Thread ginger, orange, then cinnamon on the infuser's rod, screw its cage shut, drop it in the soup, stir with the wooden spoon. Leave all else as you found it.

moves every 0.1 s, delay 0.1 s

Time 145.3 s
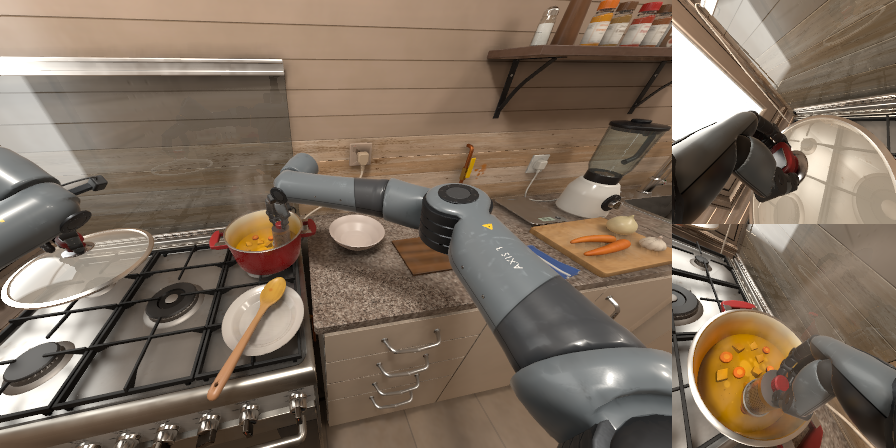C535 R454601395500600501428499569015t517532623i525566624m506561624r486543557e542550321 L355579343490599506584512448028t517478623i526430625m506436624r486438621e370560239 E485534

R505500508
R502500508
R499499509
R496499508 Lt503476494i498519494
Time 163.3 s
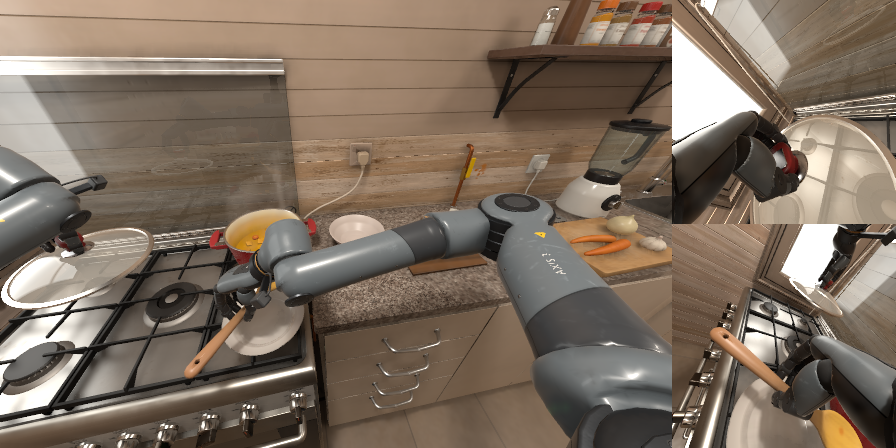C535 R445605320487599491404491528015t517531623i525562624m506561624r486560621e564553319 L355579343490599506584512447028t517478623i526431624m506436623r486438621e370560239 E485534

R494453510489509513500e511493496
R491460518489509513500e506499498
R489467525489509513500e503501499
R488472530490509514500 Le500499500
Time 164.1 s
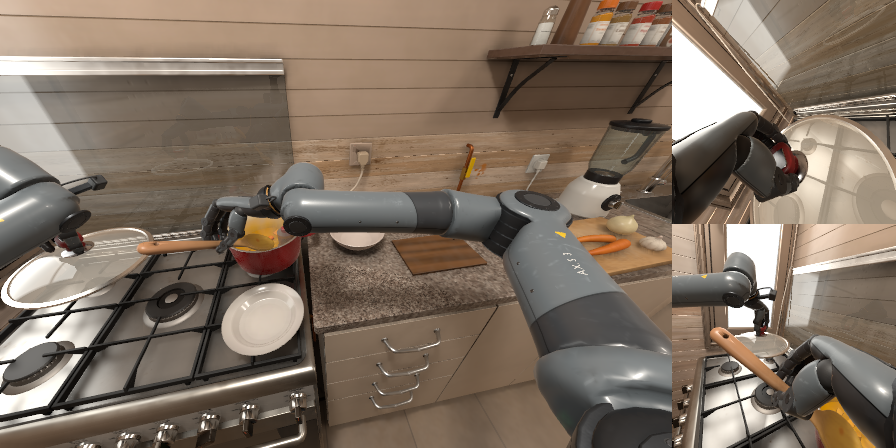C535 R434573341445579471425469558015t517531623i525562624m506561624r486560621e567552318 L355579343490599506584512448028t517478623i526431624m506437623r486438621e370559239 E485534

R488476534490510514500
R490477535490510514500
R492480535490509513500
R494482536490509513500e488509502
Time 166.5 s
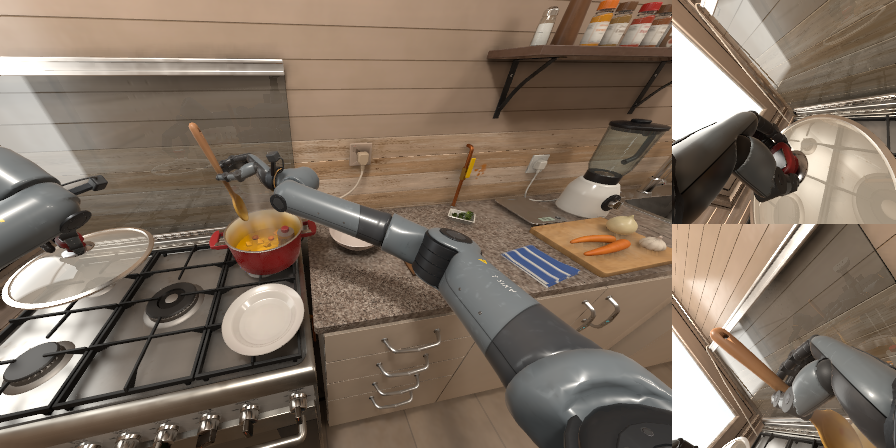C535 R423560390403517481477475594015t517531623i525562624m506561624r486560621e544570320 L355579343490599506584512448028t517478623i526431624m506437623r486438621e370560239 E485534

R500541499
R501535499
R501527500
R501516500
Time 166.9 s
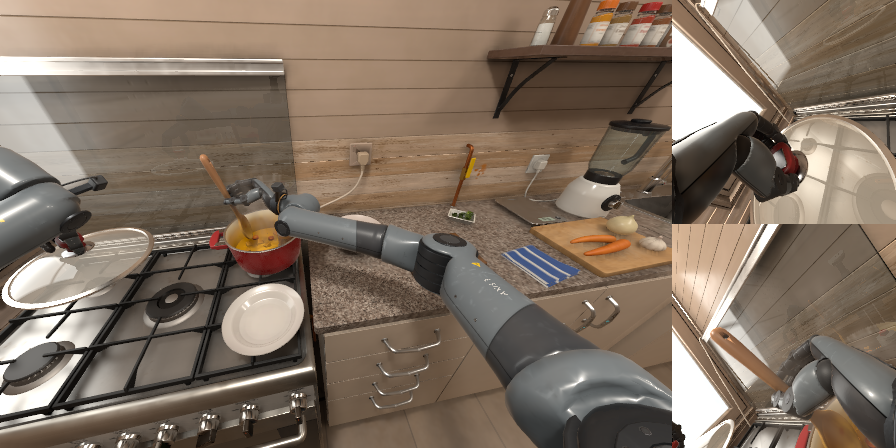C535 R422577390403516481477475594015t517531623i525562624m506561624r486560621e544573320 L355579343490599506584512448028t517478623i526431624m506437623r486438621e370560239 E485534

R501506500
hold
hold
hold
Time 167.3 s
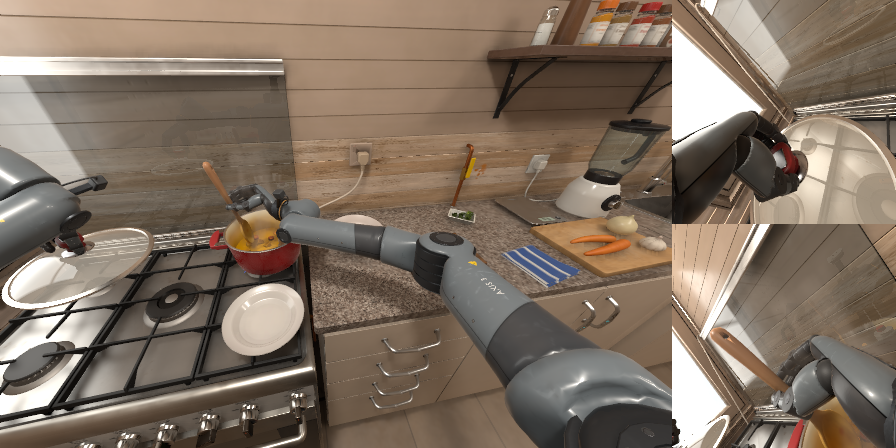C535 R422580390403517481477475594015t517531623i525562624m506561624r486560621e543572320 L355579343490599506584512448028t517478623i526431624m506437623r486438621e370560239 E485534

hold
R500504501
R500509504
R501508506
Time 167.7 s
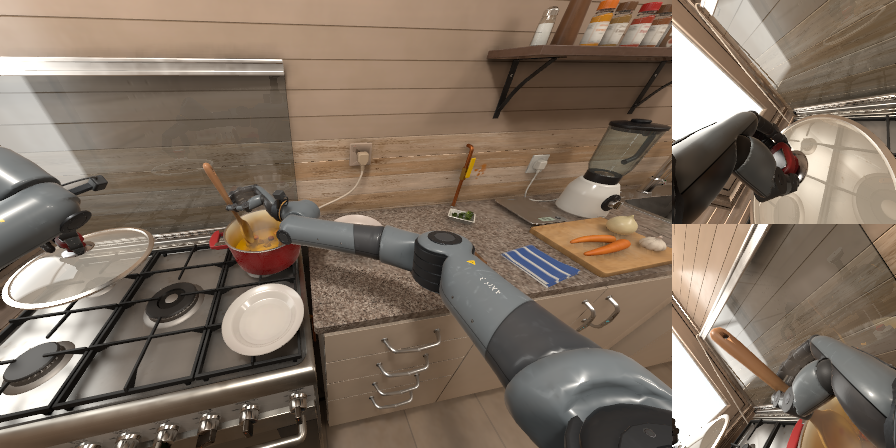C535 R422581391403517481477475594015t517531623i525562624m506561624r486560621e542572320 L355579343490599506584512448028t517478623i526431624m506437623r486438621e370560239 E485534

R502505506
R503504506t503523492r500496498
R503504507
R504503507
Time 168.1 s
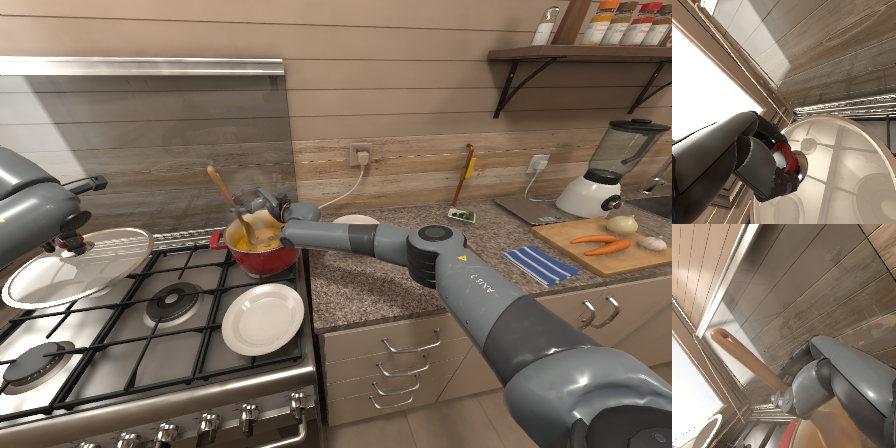C535 R423584394403517481477475594015t517530623i525562624m506561624r486560620e539569320 L355579343490599506584512448028t517478623i526431624m506437623r486438621e370560239 E485534

R504504507
R505502506
R507501505
R508501505
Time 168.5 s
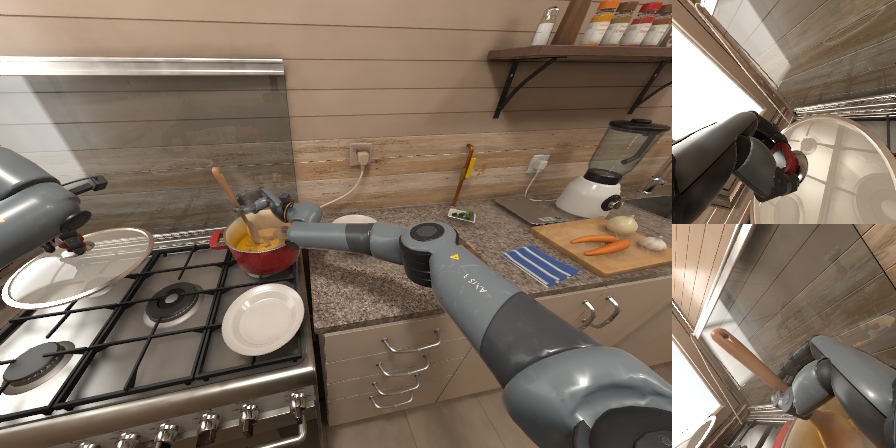C535 R424586397403517481477475594015t517530623i525562624m506561624r486560620e537567320 L355579343490599506584512448028t517478623i526431624m506437623r486438621e370560239 E485534

R508501505
R508500504
R509501504
R509501502
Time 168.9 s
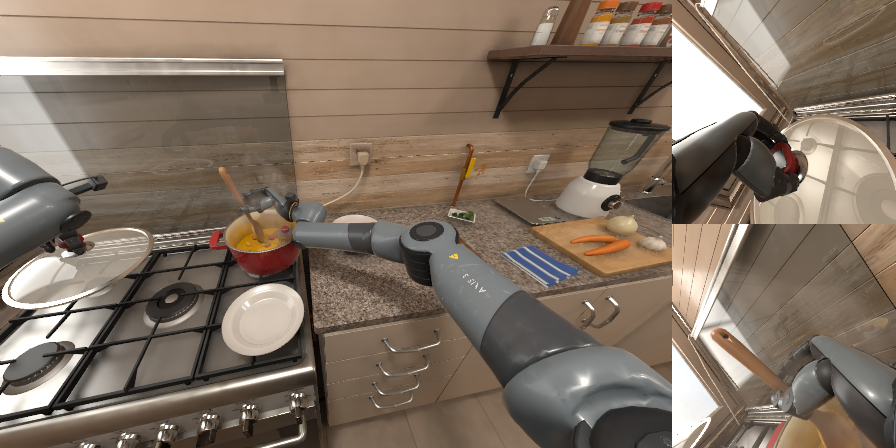C535 R428586399403517481477475594015t517530623i525562624m506561624r486560620e537567320 L355579343490599506584512448028t517478623i526431624m506437623r486438621e370560239 E485534

R510500501
R510500499
R510501498
R510501497
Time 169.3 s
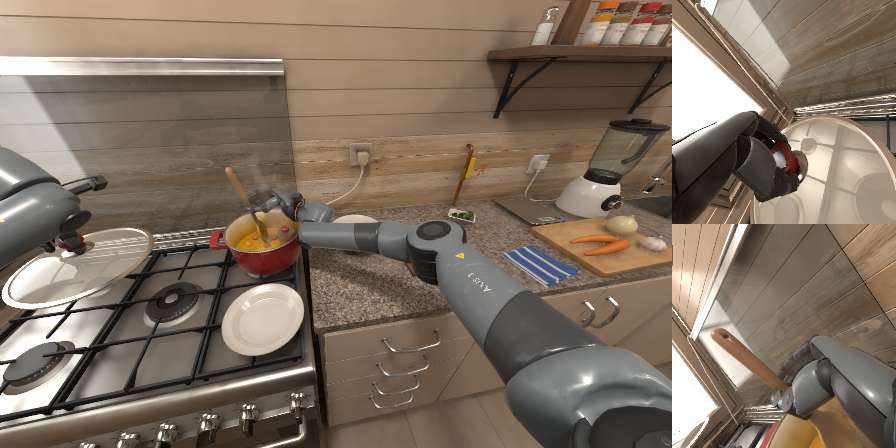C535 R432587399403517481477475594015t517530623i525562624m506561624r486560620e540567320 L355579343490599506584512448028t517478623i526431624m506437623r486438621e370560239 E485534

R510501496
R510501495
R510501493r500498499
R509501491
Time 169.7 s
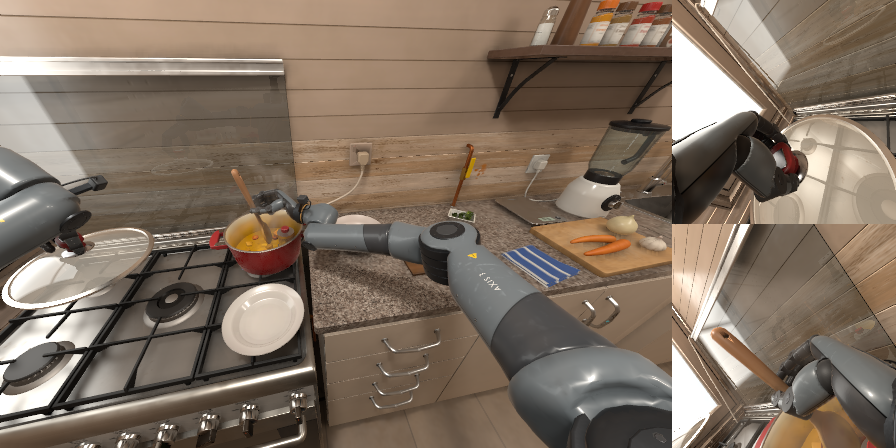C535 R436588398403517481477475594015t517530623i525562624m506561624r486560620e545567321 L355579343490599506584512448028t517478623i526431624m506437623r486438621e370560239 E485534

R508500490
R507500489
R506499488
R505499487
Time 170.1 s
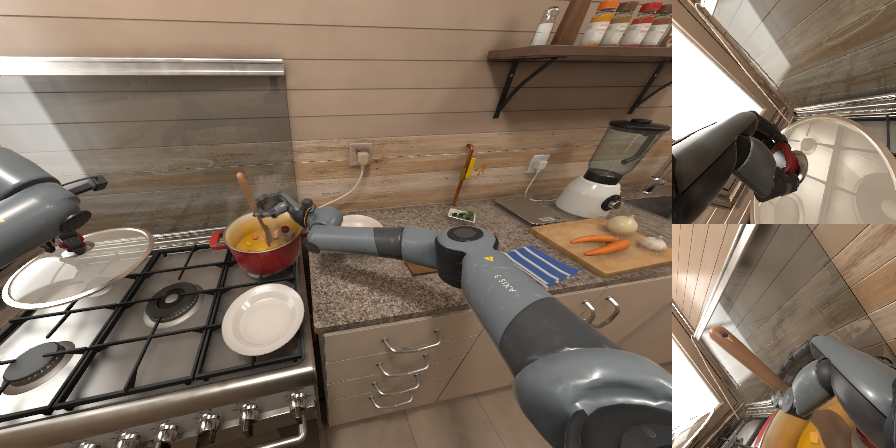C535 R438588394403517481477475594015t517530623i525562624m506561624r486561620e552569320 L355579343490599506584512448028t517478623i526431624m506437623r486438621e370560239 E485534

R504499486e514507497
R502499485e512511496
R499499484e511514494
R498498486
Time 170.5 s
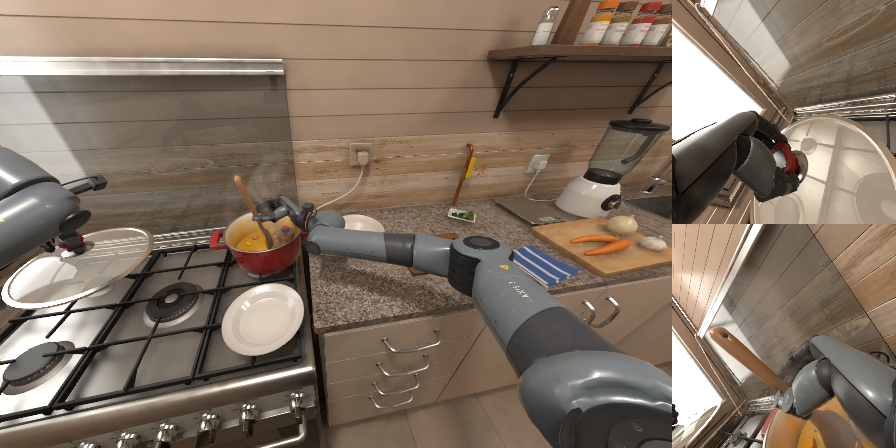C535 R439588388403517481477475594015t517530623i525562624m506561624r486560620e559574318 L355579343490599506584512448028t517478623i526431624m506437623r486438621e370560239 E485534

R492498485500499500500e499534489
R493498487e491555480
R496499491e488550479 Lt502476494i499516496m500512494
R495499491e487533484
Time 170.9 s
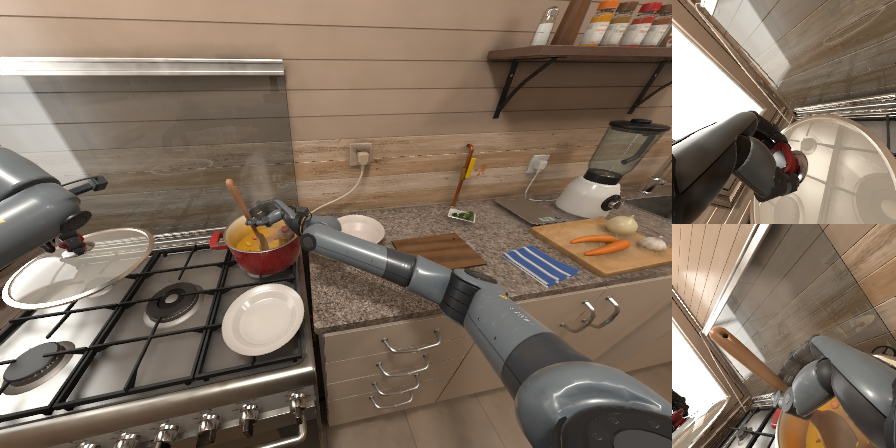C535 R437588383403517480477476594015t517530623i525562624m506561624r486560620e558589313 L355579343490599506584512448028t517478623i526431624m506437623r486438621e370559239 E485534

R489498490501501501500e486520489
R486498492
R484499495
R482499498r500499500
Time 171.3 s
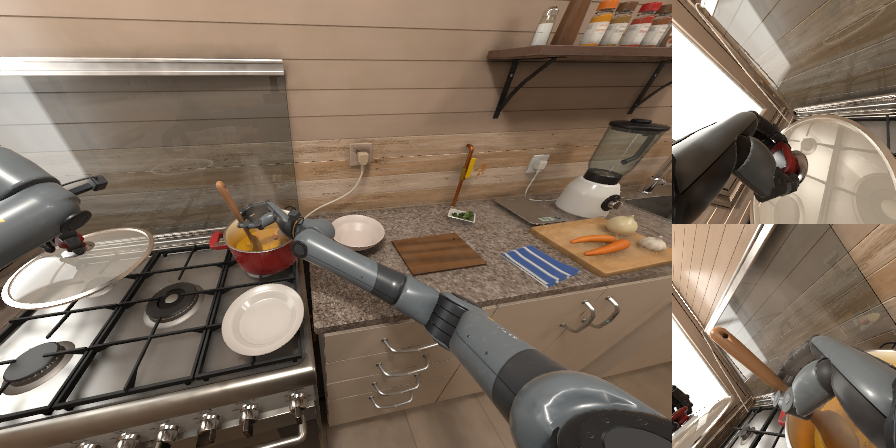C535 R431588379403517481477475594015t517530623i525562624m506561624r486560620e552599308 L355579343490599506584512448028t517478623i526431624m506437623r486438621e370560239 E485534

R482499502
R483499506
R484499510
R486499516
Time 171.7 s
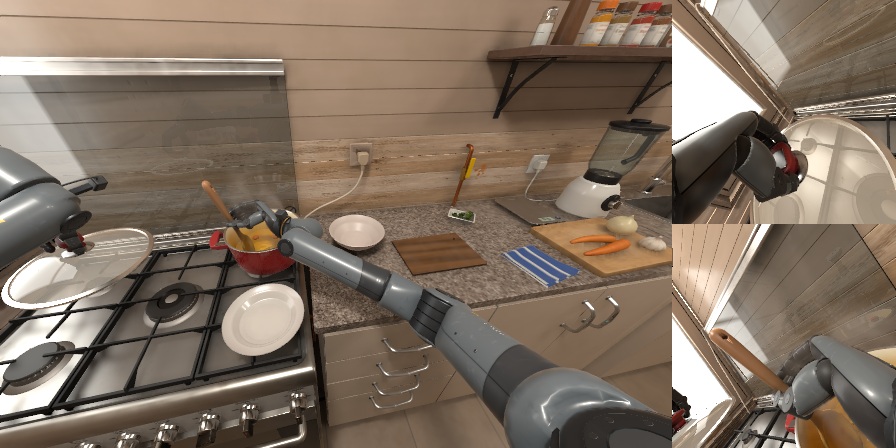C535 R423588381403517481477475594015t517530623i525562624m506561624r486561620e545598309 L355579343490599506584512448028t517478623i526431624m506437623r486438621e370560239 E485534

R491499520e483480509
R496498522e475498498
R498500520
R502497523
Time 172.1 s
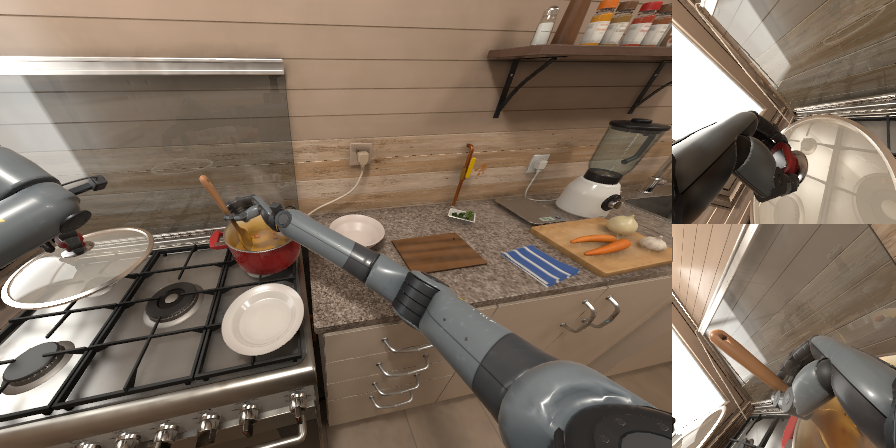C535 R419588390403516481477475594015t517530623i525562624m506561624r486561620e536590313 L355579343490599506584512448028t517478623i526431624m506437623r486438621e370560239 E485534

R508499523
R513499521
R519500517
R522499512
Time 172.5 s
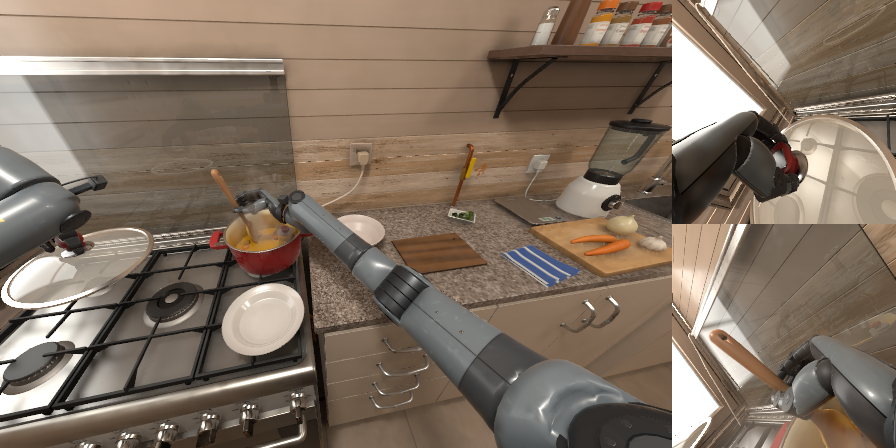C535 R423588399403516481477475594015t517530623i525562624m506561624r486561620e527586313 L355579343490599506584512448028t517478623i526431624m506437623r486438621e370560239 E485534

R524499505
R525498499
R524499492
R521499485
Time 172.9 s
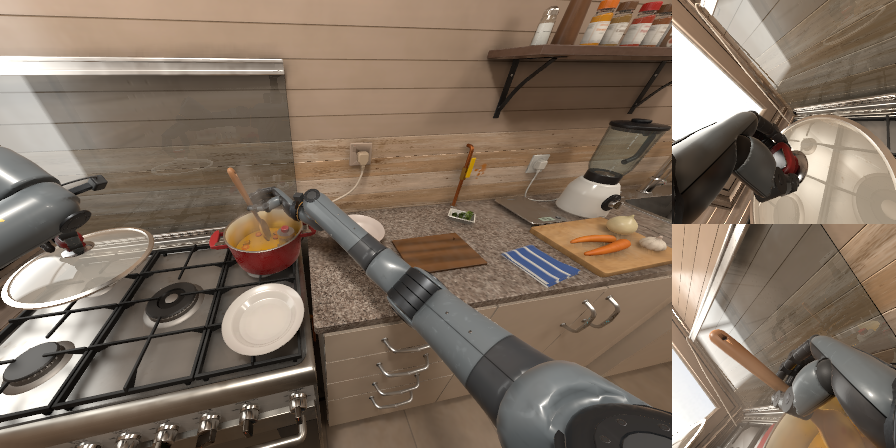C535 R433588401403517481478475594015t517530623i525562624m506561624r486561620e534589313 L355579343490599506584512447028t517478623i526431624m506437623r486438621e370560239 E485534

R516500479
R511500475
R506500473
R500499472500500500500
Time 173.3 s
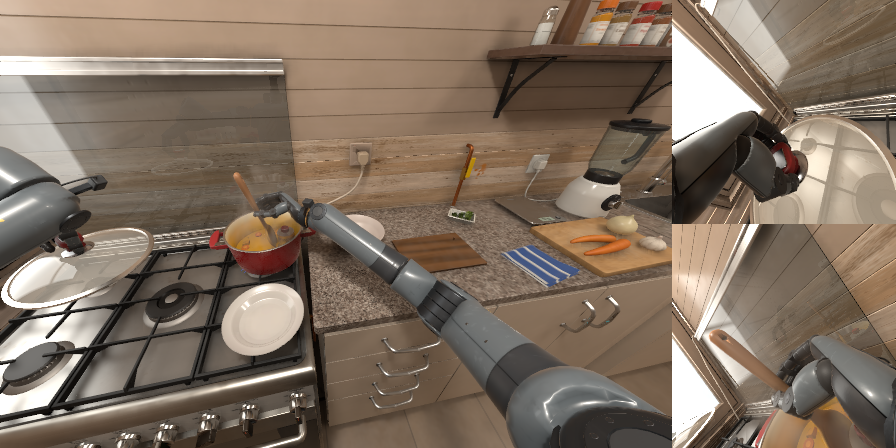C535 R439588392403517482478475594015t517530623i525562624m506561624r486561620e549595311 L355579343490599506584512447028t517478623i526431624m506437623r486438621e370560239 E485534

R493500473e513503497
R487499476
R482498481
R480499486
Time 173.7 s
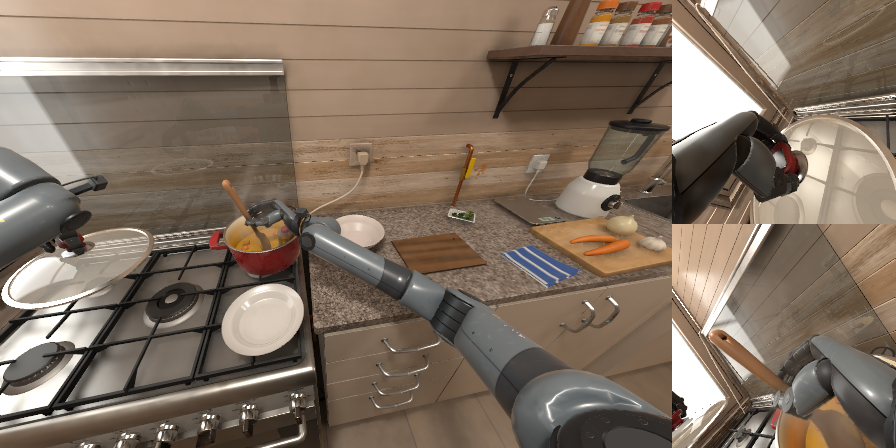C535 R435589381403517482478475594015t517530623i525562624m506561624r486561620e554598309 L355579343490599506584512448028t517478623i526431624m506437623r486438621e369560239 E485534

R478499494
R477499500
R478499507
R481500513
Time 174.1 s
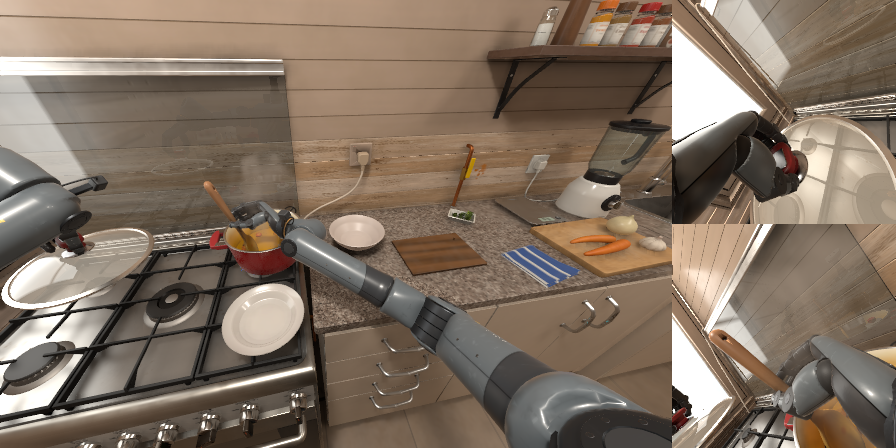C535 R425588380403517481477475594015t517530623i525562624m506561624r486561620e545601307 L355579343490599506584512448028t517478623i526431624m506437623r486438621e370560239 E485534

R486500519500500500500e488466519
R492499523e485470515
R497497525e477486504
R500497525e472493498
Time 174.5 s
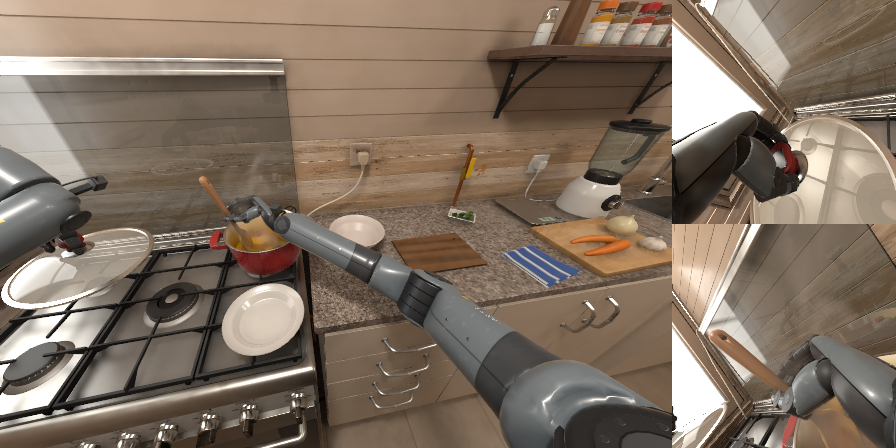C535 R420588389403516481478475594015t517530623i525562624m506561624r486561620e538590313 L355579343490599506584512448028t517478623i526431624m506437623r486438621e370559239 E485534

R506499524e476491498
R512499522
R513500516
R507499507
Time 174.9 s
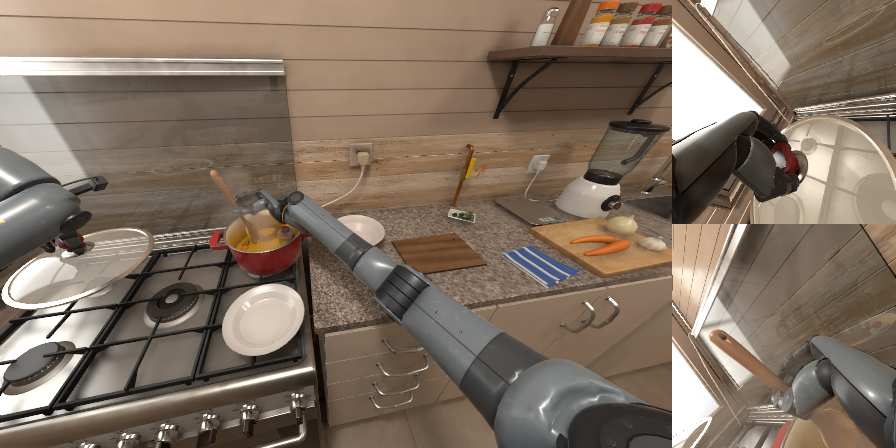C535 R423588399403517481477475594015t517530623i525562624m506561624r486561620e528586313 L355579343490599506584512448028t517478623i526431624m506437623r486438621e370560239 E485534

R503499502
hold
hold
hold
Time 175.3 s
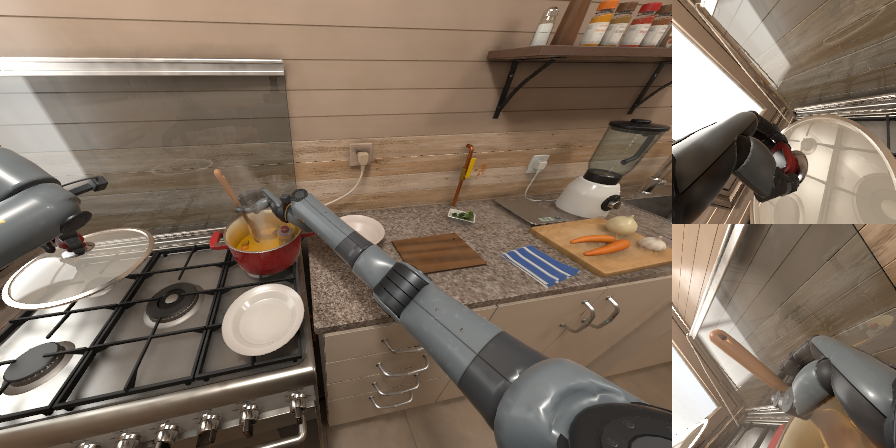C535 R424588400403517481477475594015t517530623i525562624m506561624r486561620e527585313 L355579343490599506584512448028t517478623i526431624m506437623r486438621e370560239 E485534

hold
R506499502
R513499505
R519499504
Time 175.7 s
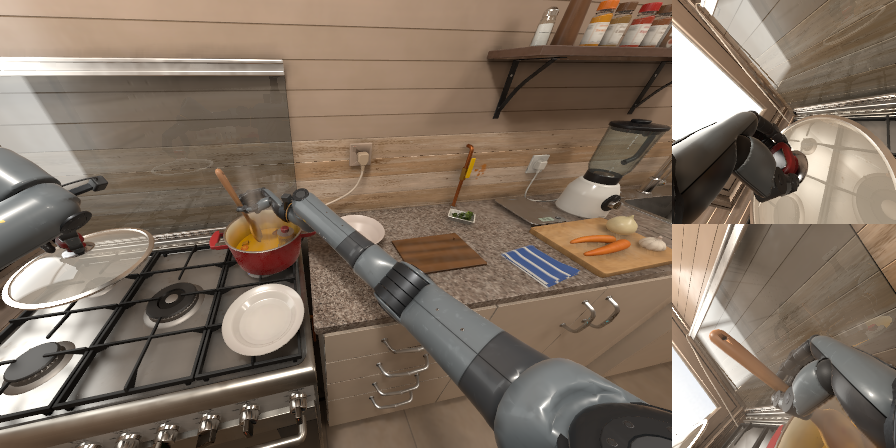C535 R425588401403517481477475594015t517530623i525562624m506561624r486561620e528585313 L355579343490599506584512448028t517478623i526431624m506437623r486438621e370560239 E485534

R523499500
R525499495
R523499488
R519499482
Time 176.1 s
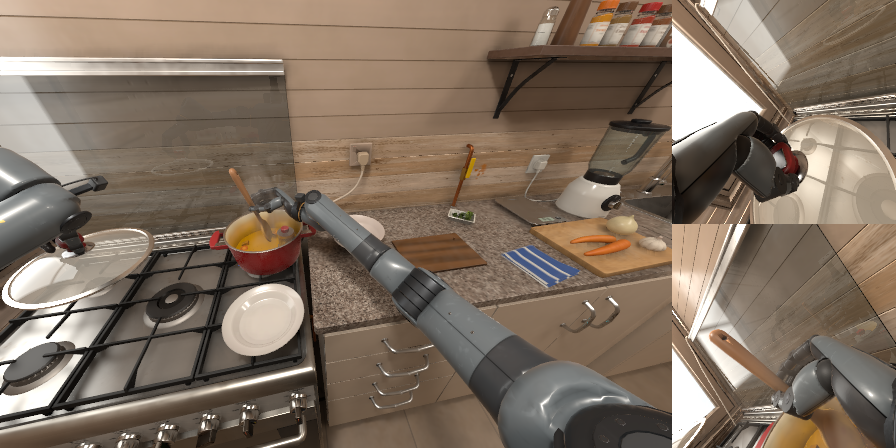C535 R435588400403517482478475594015t517530623i525562624m506561624r486561620e536589313 L355579343490599506584512447028t517478623i526431624m506437623r486438621e370560239 E485534

R514500477e536509497
R508500474e534503498
R503500472e529498499
R496500473e519497499
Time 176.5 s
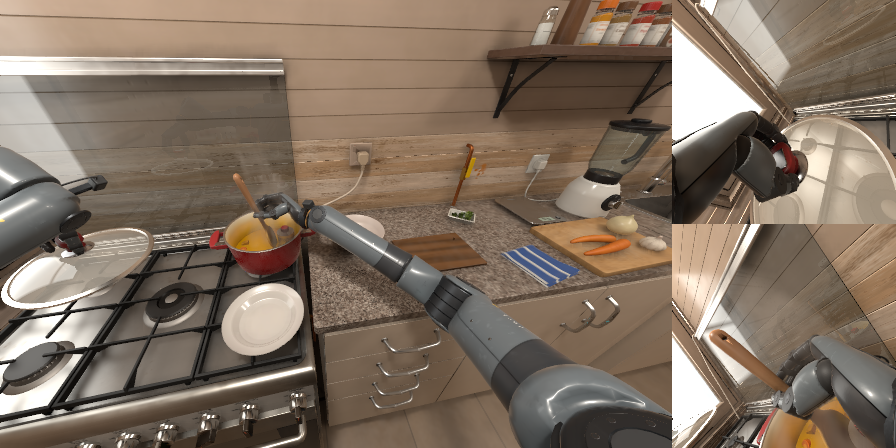C535 R439588391403517482478475594015t517530623i525562624m506561624r486561620e552593312 L355579343490599506584512448028t517478623i526431624m506437623r486438621e370560239 E485534

R491500475e506508495
R485499478e491521489
R480498482e481524488
R478498490e477515493
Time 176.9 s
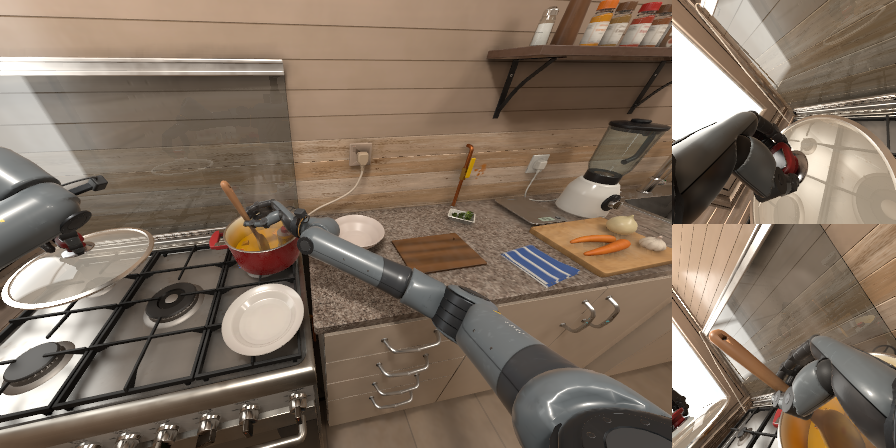C535 R434589381403517481477475594015t517530623i525562624m506561624r486561620e555596310 L355579343490599506584512448028t517478623i526431624m506437623r486438621e370560239 E485534

R477499497
R478498504
R479500510
R483500515
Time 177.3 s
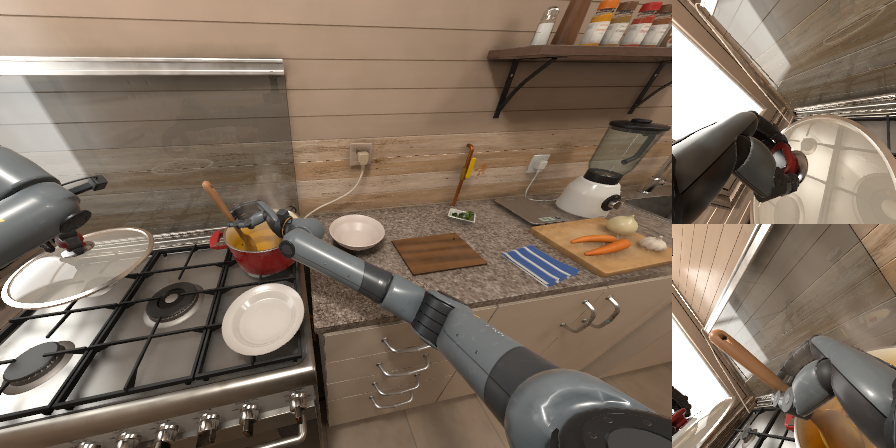C535 R424588381403517481477475594015t517530623i525562624m506561624r486561620e546599309 L355579343490599506584512448028t517478623i526431624m506437623r486438621e370560239 E485534

R490499520e486472513
R495497524e478485505
R497497524e470495498
R502499525
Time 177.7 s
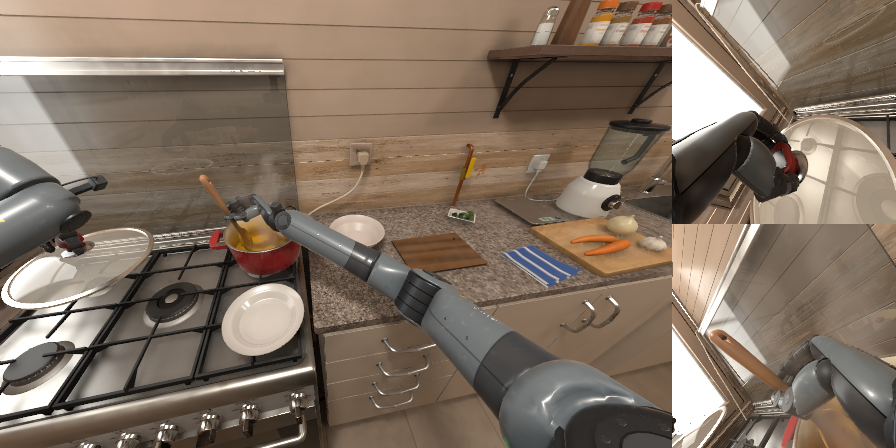C535 R420588390403516481478475594015t517530623i525562624m506561624r486561620e537589313 L355579343490599506584512448028t517478623i526431624m506437623r486438621e369559239 E485534

R508499524
R514500520
R519499516
R522499511
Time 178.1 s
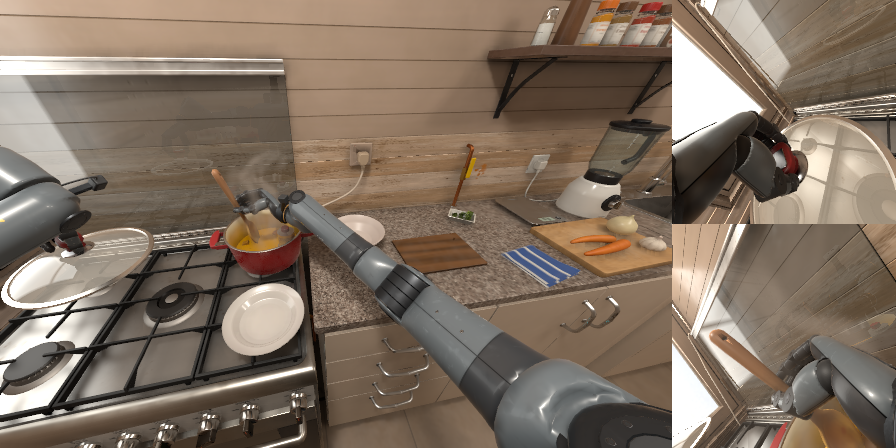C535 R424588399403517481477476594015t517530623i525562624m506561624r486561620e528586313 L355579343490599506584512448028t517478623i526431624m506437623r486438621e370560239 E485534

R525499505
R525499498m500494498r500497499
R524499491
R520499484
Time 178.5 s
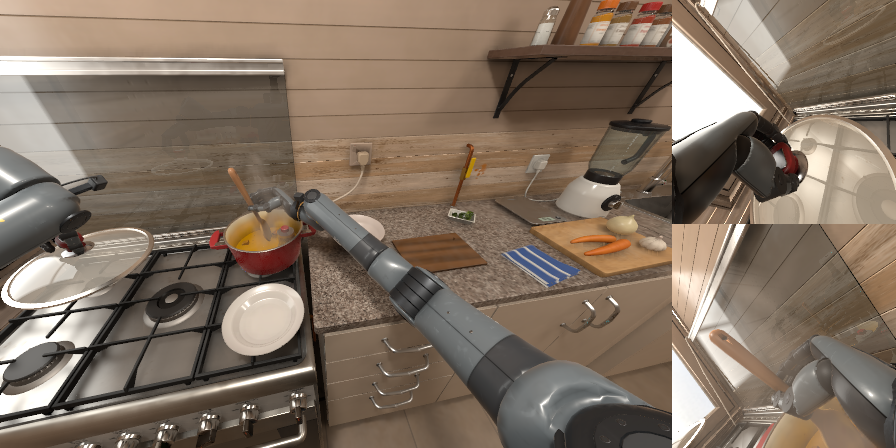C535 R434588401403517482478475594015t517530623i525562624m506561624r486561620e535589313 L355579343490599506584512447028t517478623i526431624m506437623r486438621e370560239 E485534

R516500479
R510500475
R505500473
R499500473e521503496
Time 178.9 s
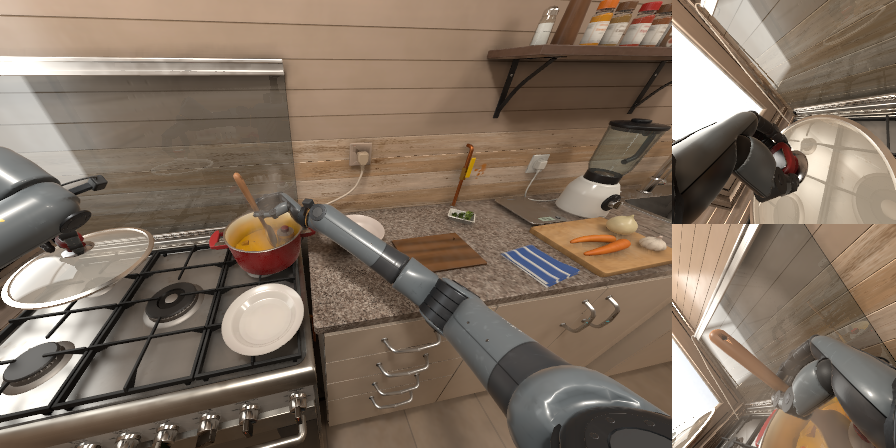C535 R439588392403517482478475594015t517530623i525562624m506561624r486561620e550594311 L355579343490599506584512447028t517478623i526431624m506437623r486438621e370560239 E485534

R493500474e512504496
R487499476
R482498480
R478498487
